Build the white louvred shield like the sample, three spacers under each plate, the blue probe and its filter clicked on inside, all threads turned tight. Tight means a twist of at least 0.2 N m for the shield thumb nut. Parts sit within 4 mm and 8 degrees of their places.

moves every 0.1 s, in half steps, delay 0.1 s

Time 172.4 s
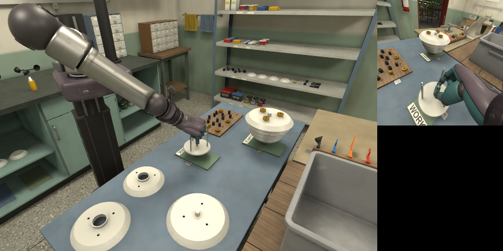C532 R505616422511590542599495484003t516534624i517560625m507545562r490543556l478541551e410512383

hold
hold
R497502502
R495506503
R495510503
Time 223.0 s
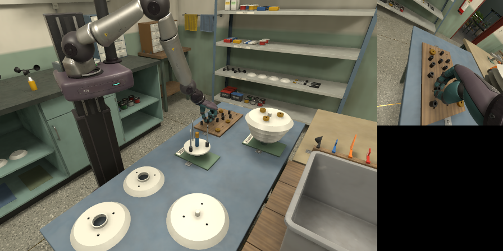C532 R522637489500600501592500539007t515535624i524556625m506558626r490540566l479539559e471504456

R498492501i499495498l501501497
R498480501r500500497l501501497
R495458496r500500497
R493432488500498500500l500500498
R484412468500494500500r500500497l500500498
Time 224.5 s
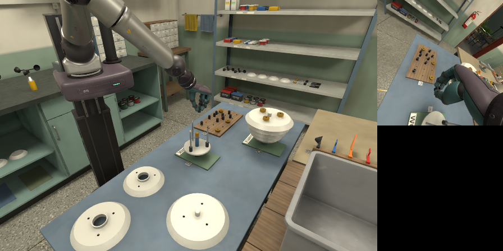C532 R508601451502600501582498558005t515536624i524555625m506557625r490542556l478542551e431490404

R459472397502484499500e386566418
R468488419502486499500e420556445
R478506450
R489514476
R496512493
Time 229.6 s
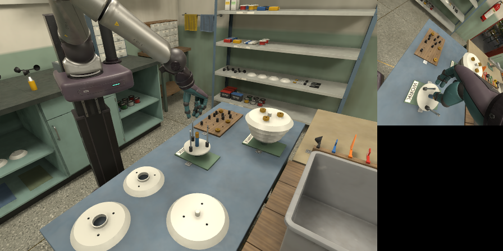C532 R501599433490598483574519565019t515530624i524564625m506563625r490540566l478539559e423487401

Rt500469501i498529501m499524503r498511540l501501527
Rt500465498i497533497m498534500r495545553l497525546
Rt500475497r498560539l492561538
Ri499511497m499518497r500548514l490561514
Rr501525500l497537495
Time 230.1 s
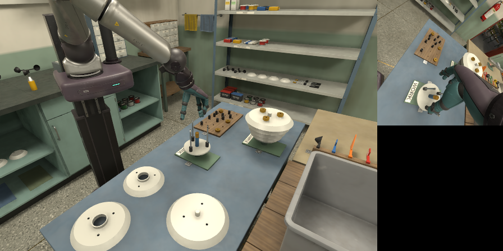C532 R501599433490598483574519565094t515492624i522603625m504598627r486579623l475565608e423487401

Rm500504499r500512498l500513494
R497496499t500505501i500496500m500495499r500498498l502486504
R495492491499504498500t500511501i500490500m500488500r500491499l501494503
R492488477500508500500t500515501m500488500r500489499l501492504
R486490448502516499500t500512500i500494498m500487500r500488500l500492502
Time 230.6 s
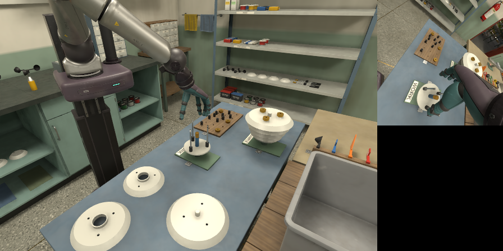C532 R501599433490598483574519565089t515494624i521597627m504600625r488598622l472592607e423487402

R481494419503526498500t500511500i500492499m500488500r500488500
R477502391505534497500t500502500i500499500m500499500r500495500l500499500
R473506377505540497500t500507500i500496500m500499500r500496500l500500499
R471512369505542497500t500504500i500495500m500495500l500499500
R470514367505542497500i500495500m500495500
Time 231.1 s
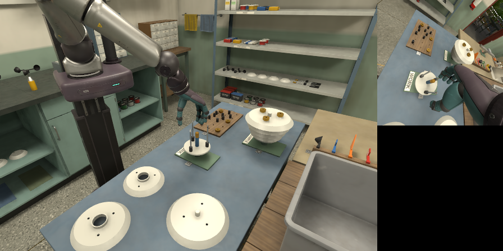C532 R498599416489599488585516550065t515508625i521588625m504588625r488585621l472587609e414487397

R470516367504542495500t500499500i500499500m500499500r500499500
R471518369504544495500t500505500i500498500m499500500
R471520369504544495500t500499500i500499500m499500500e455534470
R471522369504544495500t500504500i500497500m500498500e460538470
R471522369504542495500t500499500i500499500e463540473
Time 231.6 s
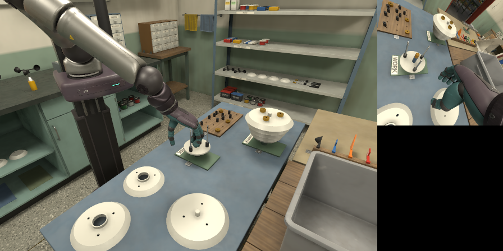C532 R492602389488599495597512521055t515513625i521583625m503584625r488583621l472584609e403492391

R471524369503542494500
R472526371503542494500
R472526371501542495500
R470528372501542495500
R470530372500542493500
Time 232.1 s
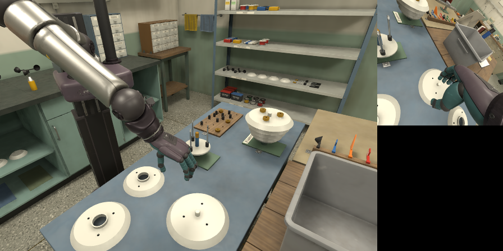C532 R486608361492600502599508490054t515512625i521581625m504582625r488583621l472584609e397501386

R470532372500542493500
R471534374500540493500
R472536375500540493500
R471540376499540494500
R472544378499540494500
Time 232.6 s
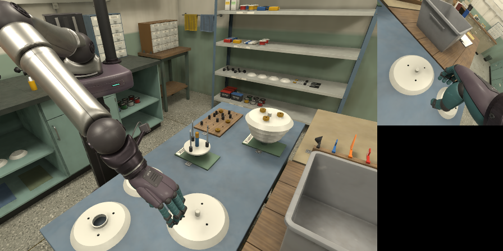C532 R481615333498600505592504461054t515512625i521581625m504582625r488583621l472584609e396512381

R474550381499540494500
R476556394499536494500
R482560411498530497500
R485554442499520498500
R494542469
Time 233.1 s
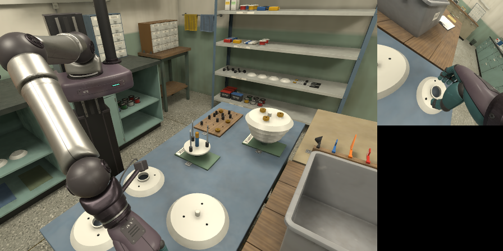C532 R475626309503600505578501438054t515512625i521581625m504582625r488583621l472584609e400528378

R497524490
hold
R499502503497500499500
hold
hold
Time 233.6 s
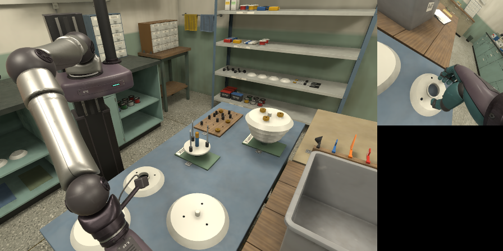C532 R475632305504600504575500434054t515512625i521581625m504582625r488583621l472584609e403534378

hold
hold
hold
hold
R502498503
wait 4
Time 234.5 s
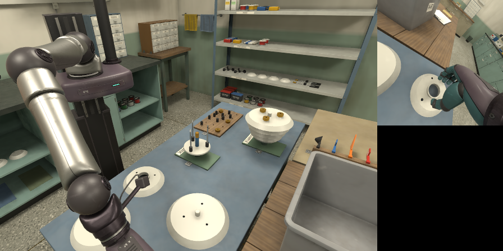C532 R475632305504600504575500434054t515512625i521581625m504582625r488583621l472584609e403534378

R499504503
R502512503500502500500
R502524503
R501532502
R498530501500500500500
R499524503
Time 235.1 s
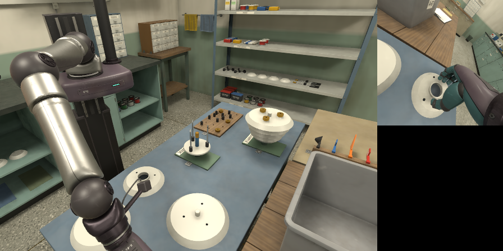C532 R475636305504600504575500434054t515512625i521581625m504582625r488583621l472584609e404537378

R499512503
hold
R498510504
Rt500506500i500494500m500495501r500494500l500495500
Rt500512500i500488500m500489501r500488500l500489500
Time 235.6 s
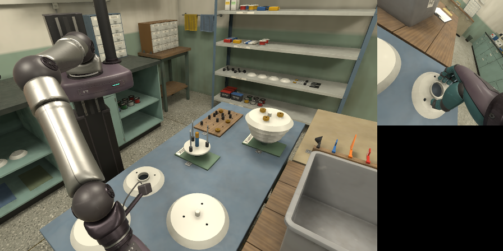C532 R475637305504600504575499434054t515512624i521581625m504581625r488583621l472584609e404539378

Rr500488500l500489500
Rt500499500i500495500m500495500r500495500l500496500
Rt500501500i500499500r500495500l500495500
Rt500509499i500495499m500498500
R497510506t501517497i500491498m500497499
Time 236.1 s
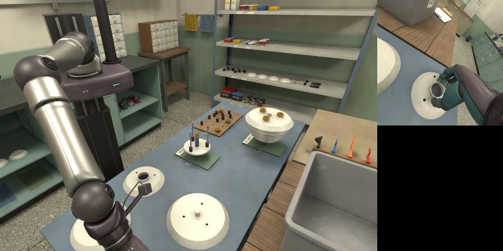C532 R476637305504600503575499434042t515516625i521573626m504574625r488569622l472572609e404539378

Rt501522496i499489498m500495499
hold
Rt502521495i499487497m500493499r500499500l500498500
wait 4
R498496504
R498480508
R502452524
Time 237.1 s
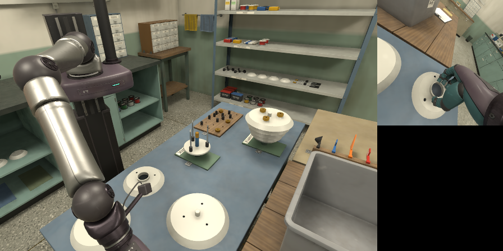C532 R475637305504600504575499434039t515518624i521572625m504572625r488566622l472568609e404539378

R509422543
R517406571500498500500
R521408594t502515498i500490498m500497499
R526418610t502517497i500489498
R526428619t502519496i500488497m500496499
